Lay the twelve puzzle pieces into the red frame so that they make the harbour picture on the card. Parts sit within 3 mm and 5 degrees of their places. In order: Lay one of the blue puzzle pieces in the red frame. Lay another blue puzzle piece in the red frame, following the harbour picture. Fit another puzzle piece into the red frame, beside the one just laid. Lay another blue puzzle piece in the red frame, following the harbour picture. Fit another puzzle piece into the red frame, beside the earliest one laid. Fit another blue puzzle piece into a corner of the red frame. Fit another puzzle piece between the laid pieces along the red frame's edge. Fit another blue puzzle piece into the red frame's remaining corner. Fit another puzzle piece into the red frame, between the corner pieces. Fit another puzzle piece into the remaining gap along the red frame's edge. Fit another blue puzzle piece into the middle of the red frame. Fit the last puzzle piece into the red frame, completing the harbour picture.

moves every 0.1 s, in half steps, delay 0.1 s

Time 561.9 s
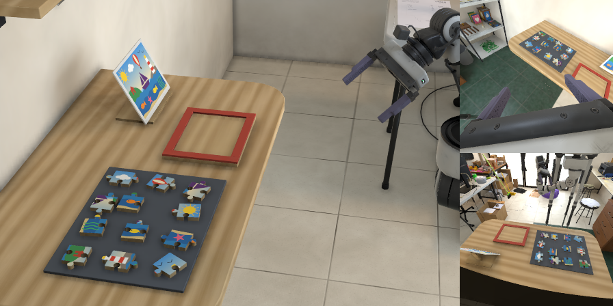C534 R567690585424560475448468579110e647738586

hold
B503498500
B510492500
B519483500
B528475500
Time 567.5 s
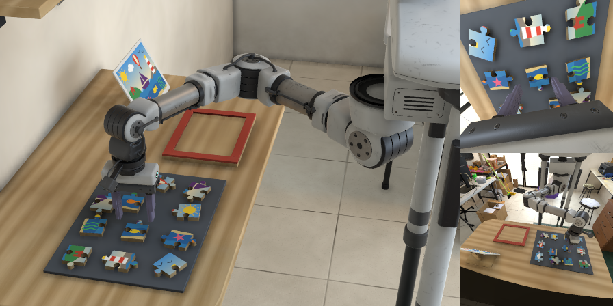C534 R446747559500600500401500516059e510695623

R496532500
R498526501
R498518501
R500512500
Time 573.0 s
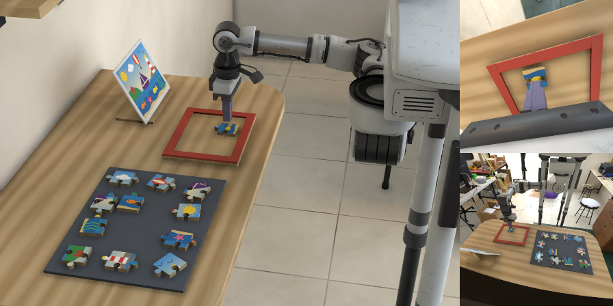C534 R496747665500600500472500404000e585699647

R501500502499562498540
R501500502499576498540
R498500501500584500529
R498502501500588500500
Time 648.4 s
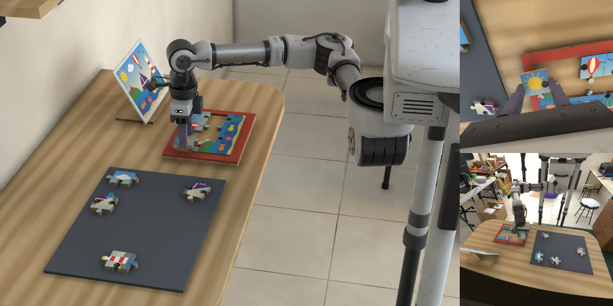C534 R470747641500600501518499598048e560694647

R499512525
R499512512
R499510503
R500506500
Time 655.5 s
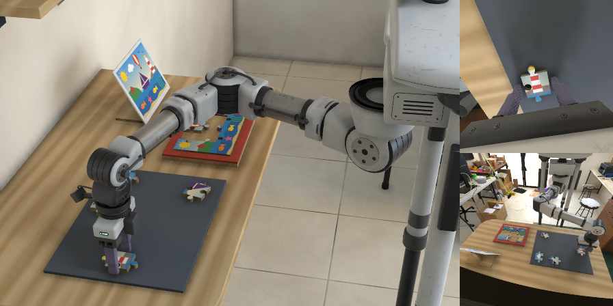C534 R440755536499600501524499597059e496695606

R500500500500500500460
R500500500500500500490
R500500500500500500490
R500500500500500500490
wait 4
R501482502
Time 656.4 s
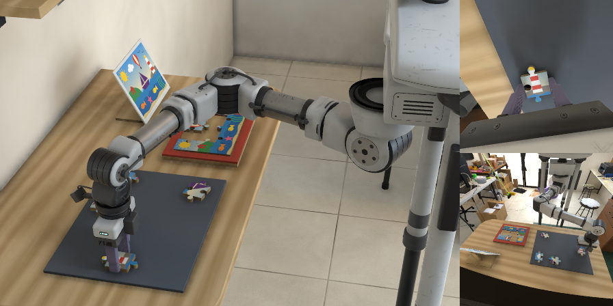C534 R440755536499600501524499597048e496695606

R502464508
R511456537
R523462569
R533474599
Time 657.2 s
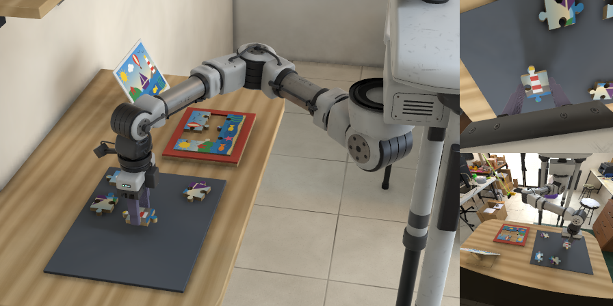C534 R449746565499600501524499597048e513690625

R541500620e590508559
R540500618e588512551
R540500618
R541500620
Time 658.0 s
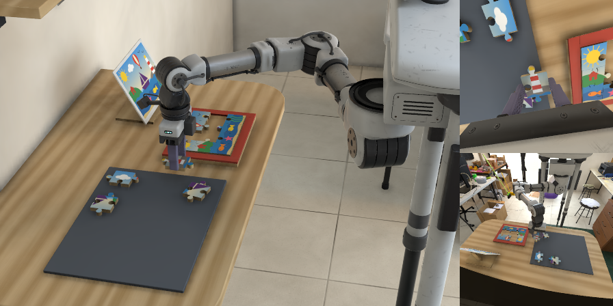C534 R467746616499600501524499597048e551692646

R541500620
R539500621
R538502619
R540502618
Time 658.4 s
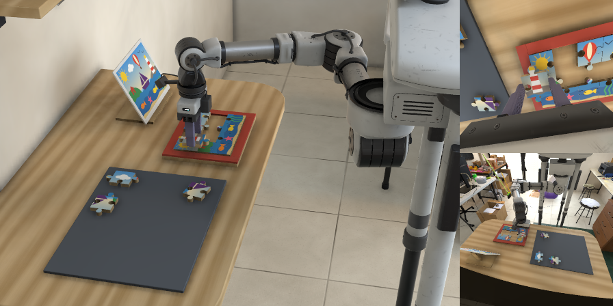C534 R476746642500600501523499597048e565692648

R540502618e534508502
R538502615e527508501
R534504605e518508500
R529506586
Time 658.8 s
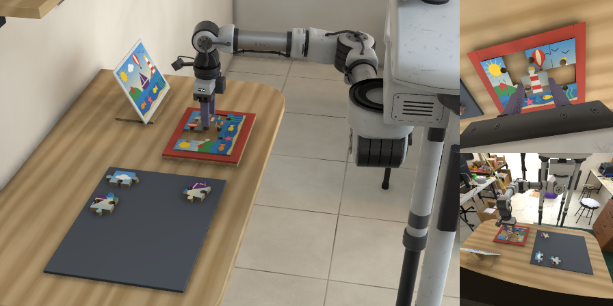C534 R484746666500600501523499597048e573693648

R520508561
R512512539
R507514523
R502512510
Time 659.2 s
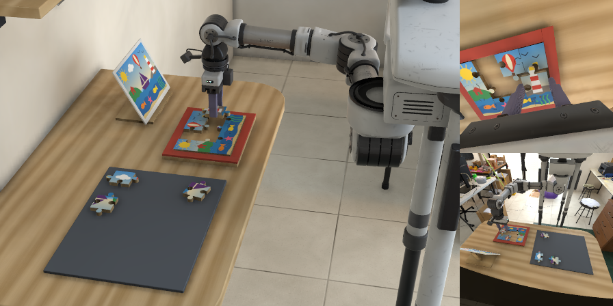C534 R488748678500600501523499597048e574694648

R501510502
hold
hold
hold
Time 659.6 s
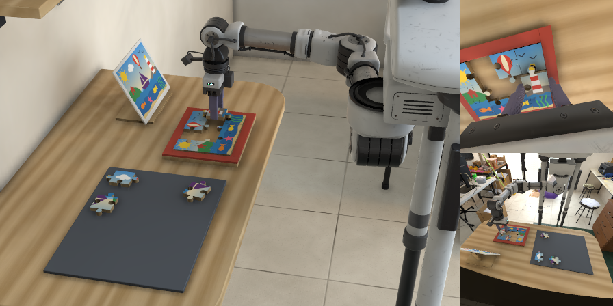C534 R489750679500600502523498597048e574695648

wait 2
R501504502
R503506501
R503508501
R500508500
R500508500
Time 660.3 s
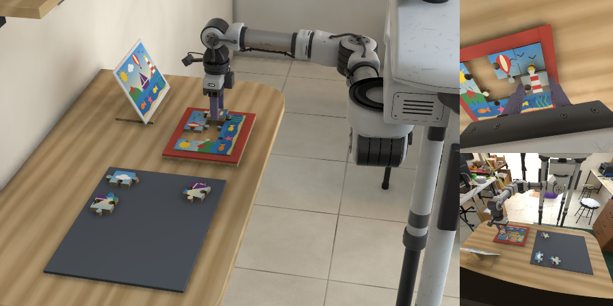C534 R489751679500600502523498597048e575696648

R500508500
R500508500
R500508500
R500508500
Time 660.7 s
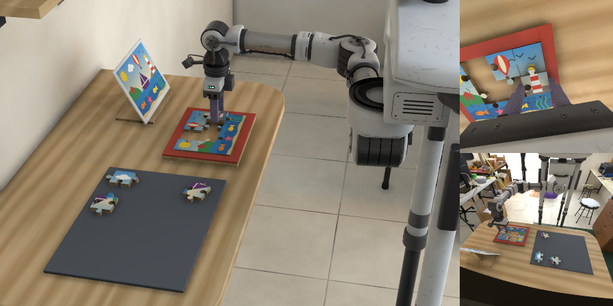C534 R489753679500600502523498597048e575697648

R500508500
R500506500
hold
hold
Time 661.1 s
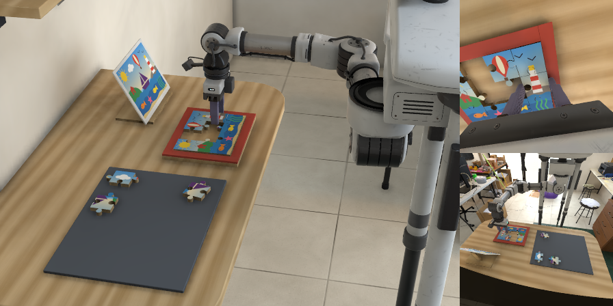C534 R489754679500600502523498597048e575697648

hold
hold
R500500500500500500510
R500500500500500500507
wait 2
R499490498
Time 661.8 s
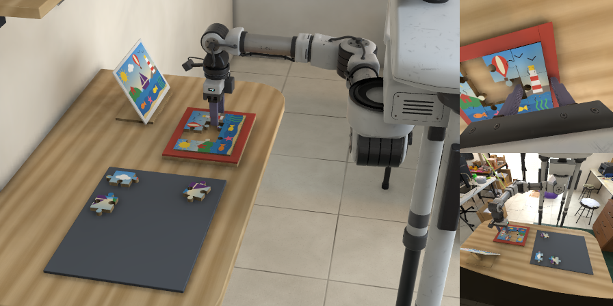C534 R489754679500600502523498597055e575697648

R499474498
R484464481
R459468451
R435478422500498500504
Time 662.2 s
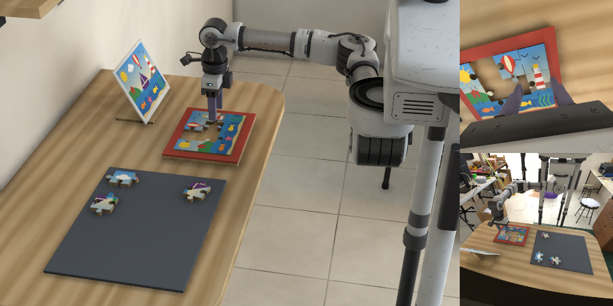C534 R487749676500600502523498597055e574695648

R421488407
R418496401497500499500
R417500400497502499500
R417500400
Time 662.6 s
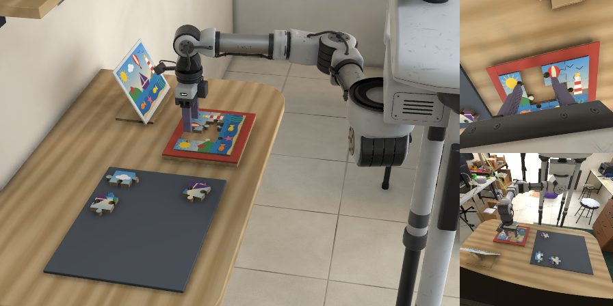C534 R470747657500600501522499597059e562693648

R417500400
R417500400
R416500400
R418500401e413506466
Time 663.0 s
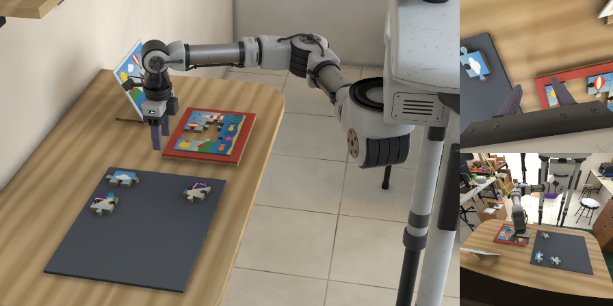C534 R452747635500600501523499597059e545692644

R422502404498502501500
R432504417
R446502437
R462504456500500500500
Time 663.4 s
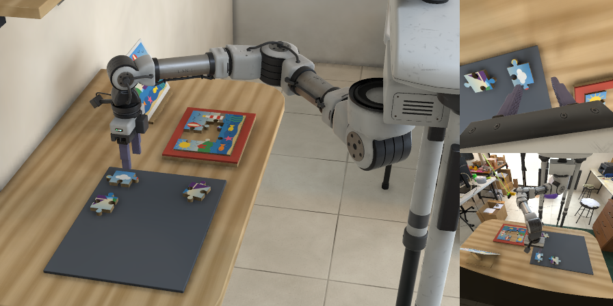C534 R437747616500600500524500597059e527693636

R476506472
R486508484
R495508494
R499508498
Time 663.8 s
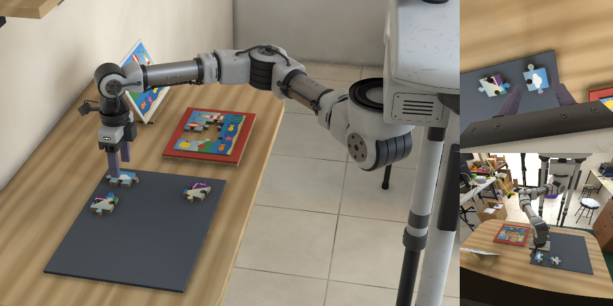C534 R432748611500600500524500597059e520693632

hold
hold
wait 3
R503510501503498501500
R503520501
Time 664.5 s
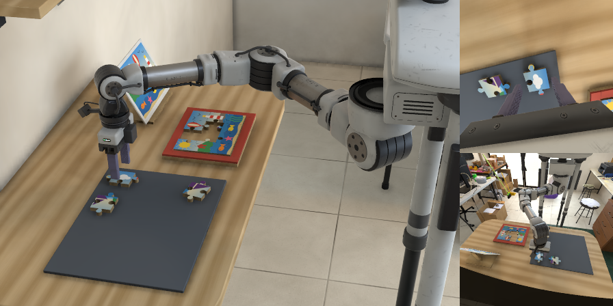C534 R432749611500600500524500597059e520694632

R503524501
R500522500
R500516500
R500510500
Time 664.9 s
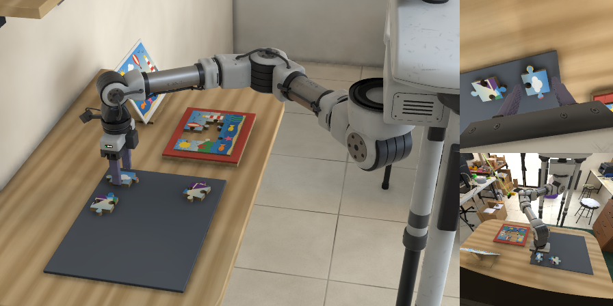C534 R432753611500600501523499597059e520696632

R500506500
hold
hold
R500500500500500500460
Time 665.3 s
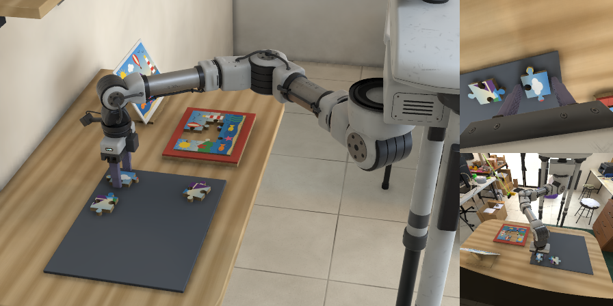C534 R432755611500600501523499597059e520697632

R500500500500500500460
R500500500500500500460
hold
R500500500500500500460
R500500500500500500490
R500500500500500500490
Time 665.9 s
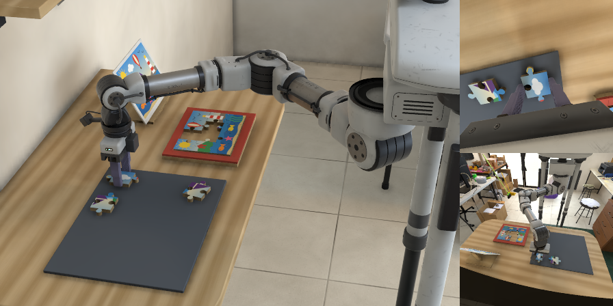C534 R432755611500600501523499597048e520697632

R500500500500500500490
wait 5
R501482502
R506464508500498500500
R526456532501484502500
R549462557500464500500
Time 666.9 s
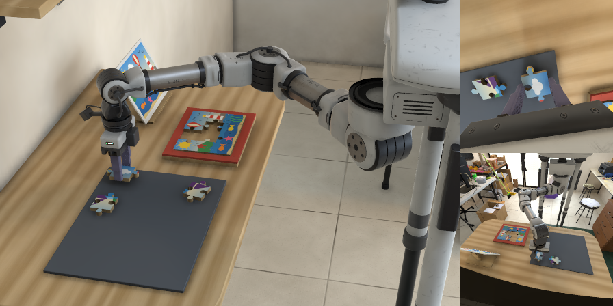C534 R433750612499600501521499598048e521695632

R560474571500438500500
R562488575500418500500
R563496577500410500500
R564500576499408498500
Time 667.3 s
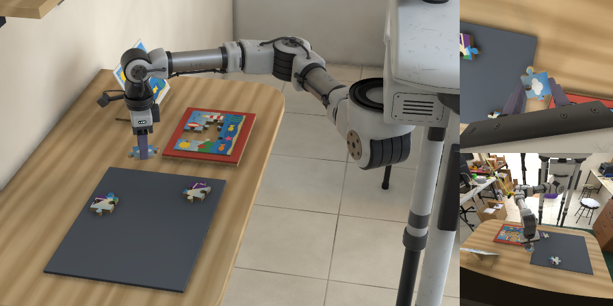C534 R446746627499600501473498596048e534692640

R564502574499406498500
R562502575500406500500
R562502575502410499500
R560504571502416499500
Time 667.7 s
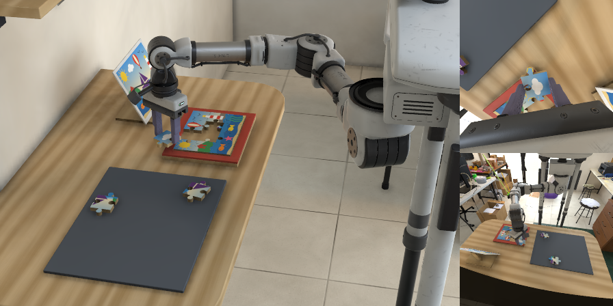C534 R459746643500600500418499558048e549693645

R551508562502438499500
R542510551500464500500
R530512535500484500500
R518512520
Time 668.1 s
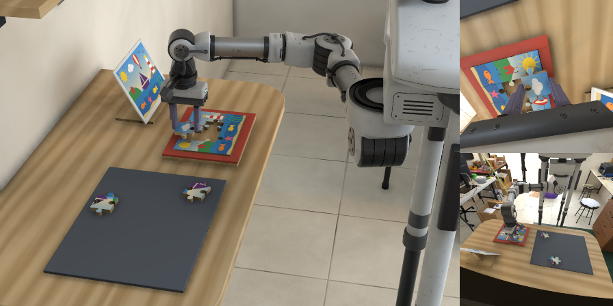C534 R470748656500600501403500522048e559694647

R506512508
R501510502
R500506500
hold
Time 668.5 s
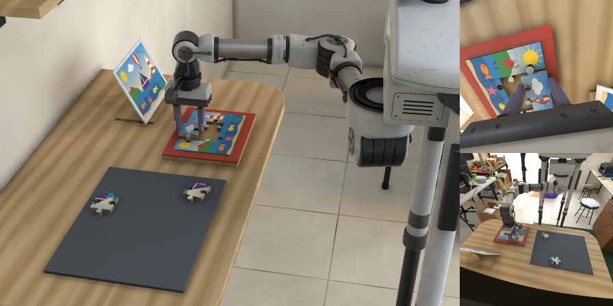C534 R471750658500600501402500522048e562695648

hold
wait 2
R499504498
R499506498501500497500
R500506500
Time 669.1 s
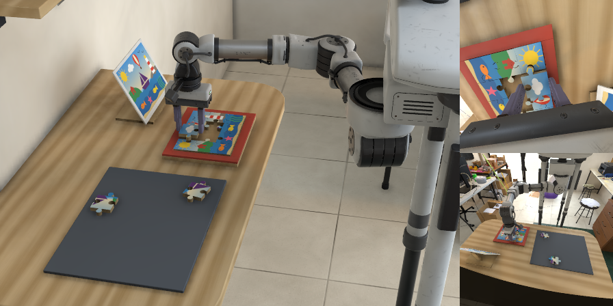C534 R471751657500600501402500522048e562695648

R500506500
R500508500
R500508500
R500508500
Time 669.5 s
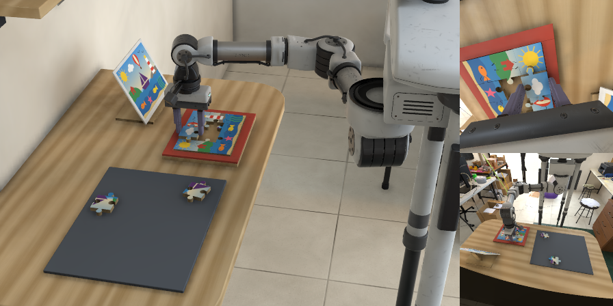C534 R471752657501600501402501522048e561696648

R500508500
R500508500
R500508500
R500506500
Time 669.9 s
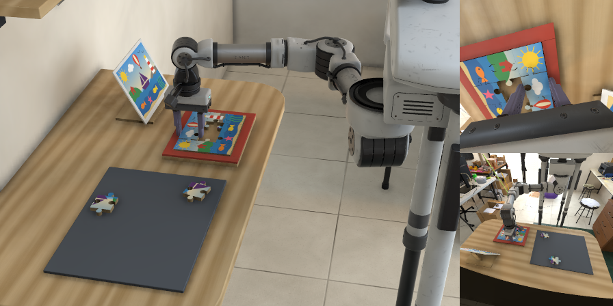C534 R471754657501600501402501522048e561697648

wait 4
R500500500500500500510
R500500500500500500507
hold
hold
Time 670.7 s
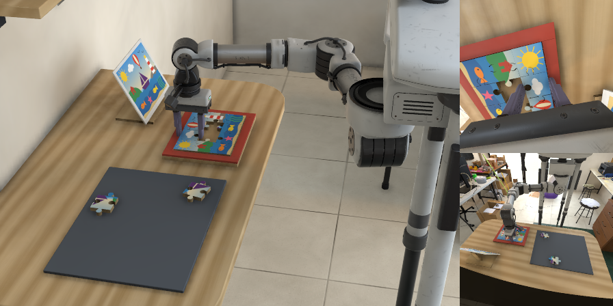C534 R471754657501600501402501522048e561697648

hold
hold
R500492500
R499476498
R487466482
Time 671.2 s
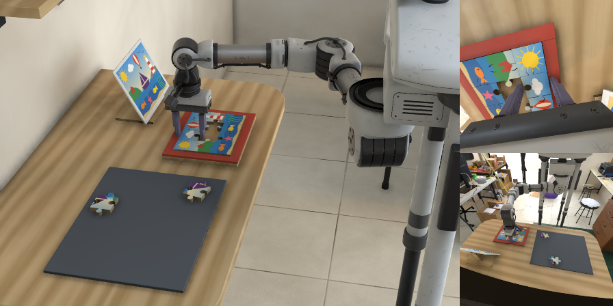C534 R471754657501600501402501522055e561697648

R467468449e469488495
R446478419500500500504e449494491
R436488402e434500487
R434494396e430498482
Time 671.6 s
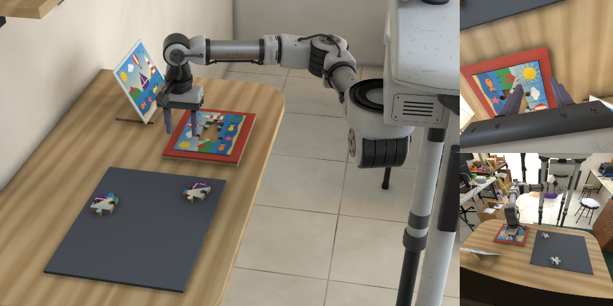C534 R465748648501600501402501522055e555694647

R433500395498502501500
R430500394
R430498394
R432500393
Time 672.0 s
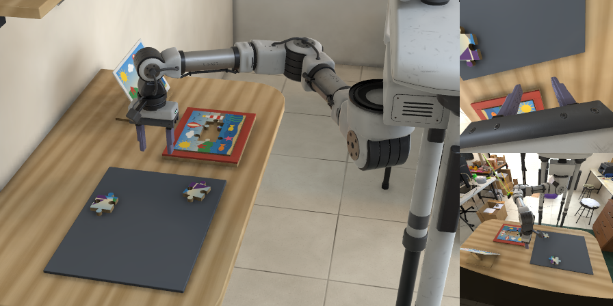C534 R450747625500600501403500523059e539694642

R431500395
R433500399
R436502402498502501500
R445502415
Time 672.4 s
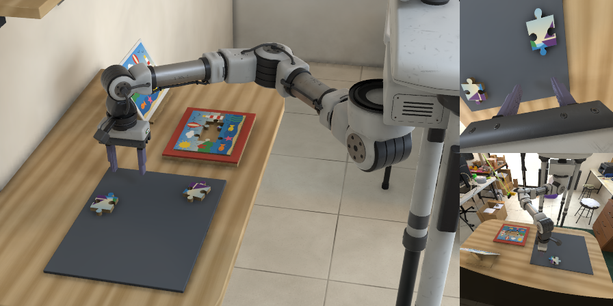C534 R435747603500600501403500523059e521693632

R458504434
R471504456
R480506472
R488508484
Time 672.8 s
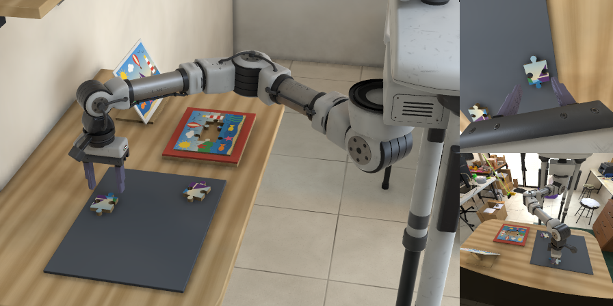C534 R426747588500600500403500524059e510693623

R497510493
R500508500
hold
hold
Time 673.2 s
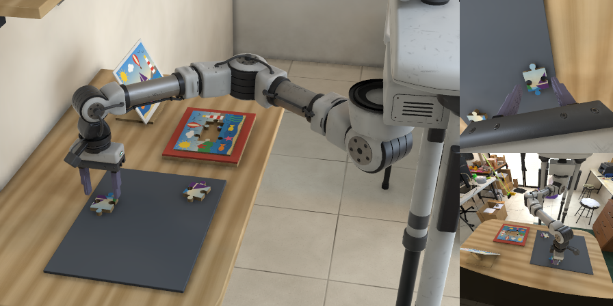C534 R424749586500600500403500524059e508694621

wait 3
R500510500
R503520501501498502500
R503524501
R500520500
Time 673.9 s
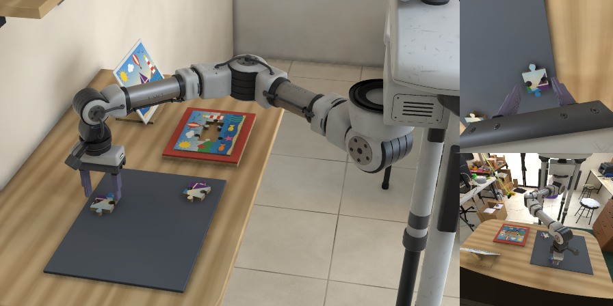C534 R425751586499600500403499523059e508695622

R499516498
R500512500
hold
hold
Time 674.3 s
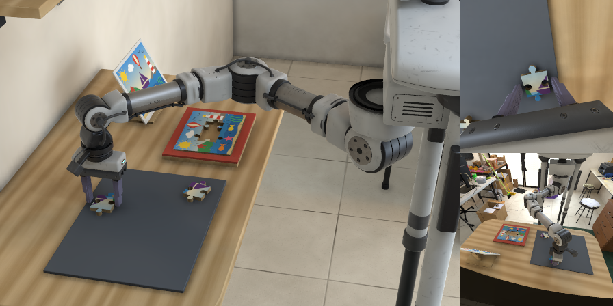C534 R425755586499600500403499523059e508697622

R500500500502500499460
R500500500502500499460
R500500500500500500460
R500500500500500500460
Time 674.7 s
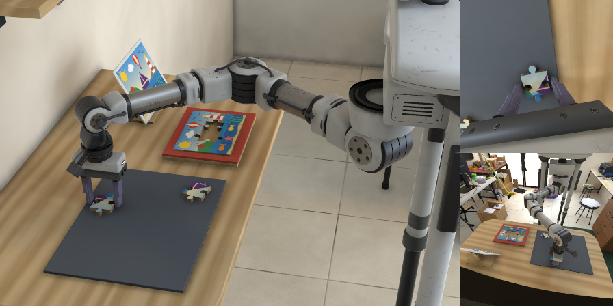C534 R425755586499600501403499523051e508697622

R500500500500500500490
R500500500500500500490
R500500500500500500490
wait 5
R500484500
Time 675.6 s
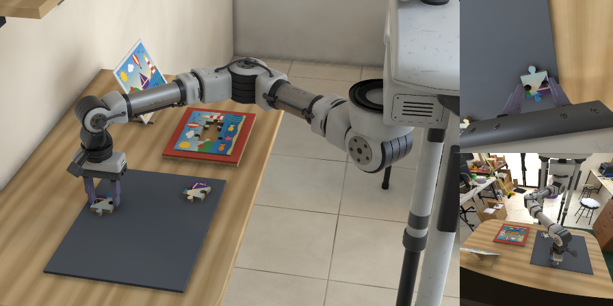C534 R425755586499600501403499523048e508697622

R504468505
R521458526500506500500
R542460551500514500500
R561470573499534498500
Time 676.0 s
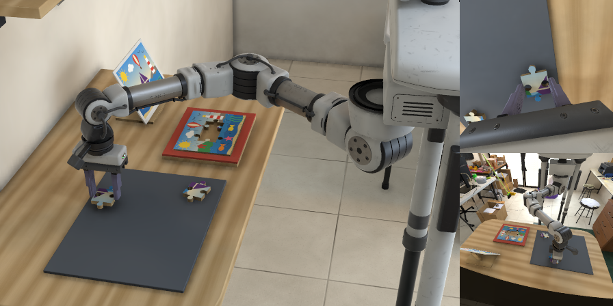C534 R426750588499600501403499524048e510694623

R573486585499554498500
R578496590499566498500
R578498591499572498500
R578498591499574498500
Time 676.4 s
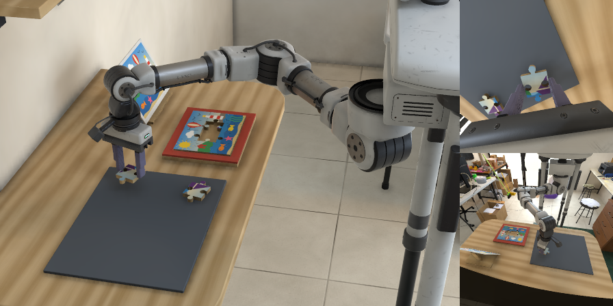C534 R441746605500600501417499556048e526691636

R578500591500574500500
R578502591500574500500
R578502591499574498500e590502526
R578500591499574498500e587506521
